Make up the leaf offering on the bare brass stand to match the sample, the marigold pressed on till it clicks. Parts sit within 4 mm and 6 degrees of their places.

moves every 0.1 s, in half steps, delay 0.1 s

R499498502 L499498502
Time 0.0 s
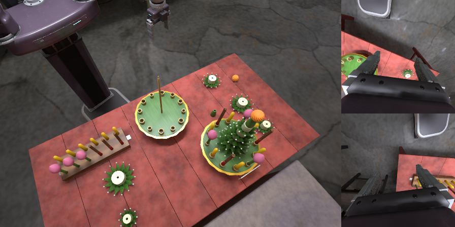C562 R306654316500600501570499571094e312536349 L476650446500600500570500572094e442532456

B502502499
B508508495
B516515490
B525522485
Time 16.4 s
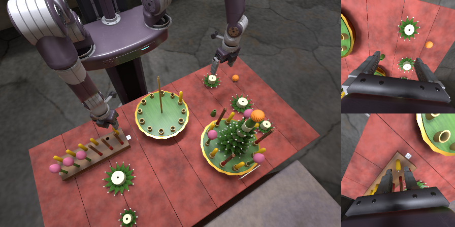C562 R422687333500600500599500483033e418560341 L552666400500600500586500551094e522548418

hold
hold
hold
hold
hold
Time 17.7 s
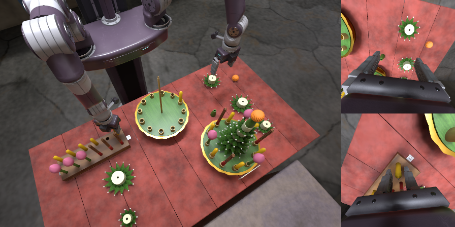C562 R422697332500600500599500483033e419570340 L552666400500600500586500551094e522548418

R499498502500500500466
hold
hold
hold
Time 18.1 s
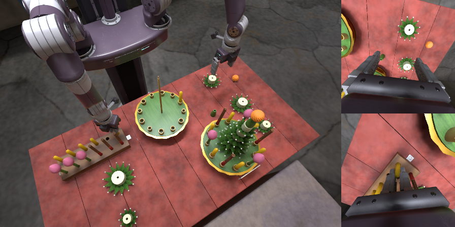C562 R422697332500600500599500483015e419570340 L552666400500600500586500551094e522548418

R498496499
R498476499
R497456501
R499444502
R499440502e501442498 Le499500502
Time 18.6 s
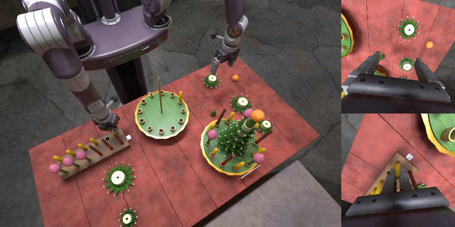C562 R422692332500600500599500483014e418565340 L552666400500600500586500551094e522548418

R504446501500498500500
R511460505500496500500
R520468508500494500500
R526470510502494501500
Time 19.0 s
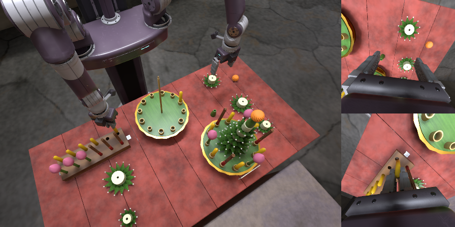C562 R423681332500600499599500485014e419554343 L552666400500600500586500551094e522548418

R526470510503492499500
R546462514501488498500
R570452518500482500500
R586444520500480500500
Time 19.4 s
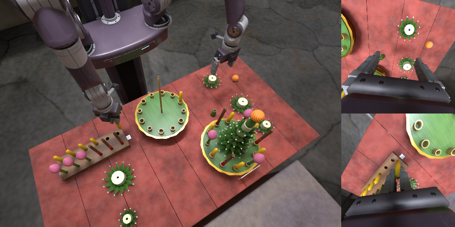C562 R431674334500600499600500491014e422549349 L552666400500600500586500551094e521548418

R592446522503482499500
R592450522503484499500
R590452520501486498500
R591454518501490498500
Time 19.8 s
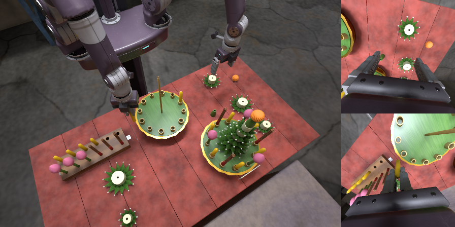C562 R450662338499600499600501505014e429543361 L552666400500600500586500551094e521548418

R595458517501492498500
R598472516503494499500
R601484513501494498500
R598504507501494498500
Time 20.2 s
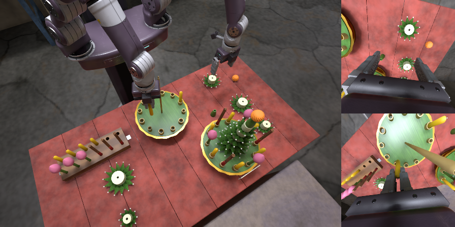C562 R471654342499600500599501511014e435543368 L552666400500600500586500551094e521548418

R597522503501494498500
R590538499501494498500
R580546498499496497500
R559542498499496497500
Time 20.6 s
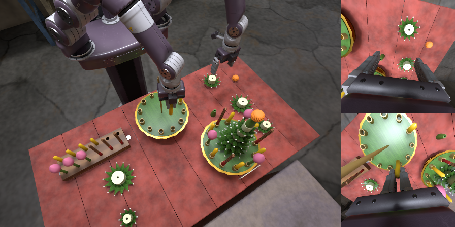C562 R492658343499600501599501516014e448554368 L552666400500600500586500551094e521548418

R537534497
R518520497
R504506499499500497500
hold
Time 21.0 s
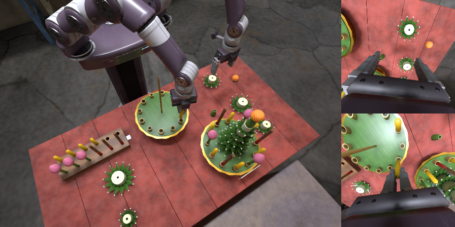C562 R502666343499600500598501518014e455563367 L552666400500600500586500551094e521548418

hold
hold
hold
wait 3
R496514499
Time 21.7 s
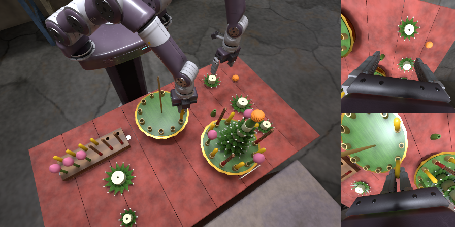C562 R502666343500600500598500518014e455563367 L552666400500600500586500551094e521548418

R497528497
R496532499
R497528501
R497526501
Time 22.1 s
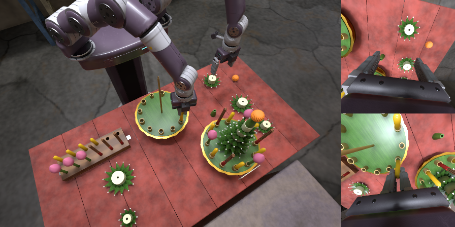C562 R502671342500600500598500518014e456566366 L552666400500600500586500551094e521548418

R497526501
R497522501
R496518501
hold
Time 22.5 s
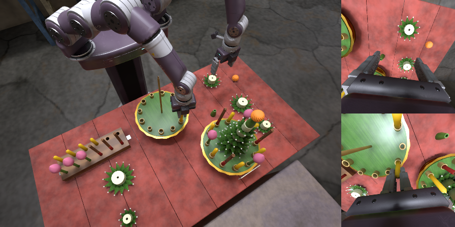C562 R502677342500600500598500518014e458570365 L552666400500600500586500551094e521548418

R498500499
hold
hold
R497500501500500500519
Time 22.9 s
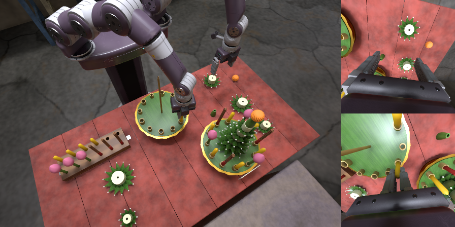C562 R502678342500600500598500518014e458571365 L552666400500600500586500551094e521548418

hold
hold
hold
R496494501
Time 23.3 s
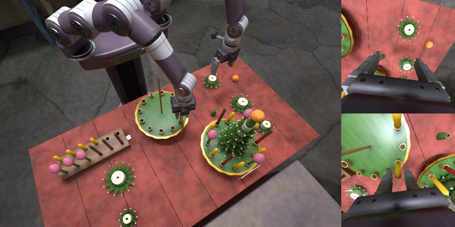C562 R502678342499600500598501518033e458571365 L552666400500600500586500551094e521548418

R496474501
R494448500
R479428500503504499500
R459420498508506500500
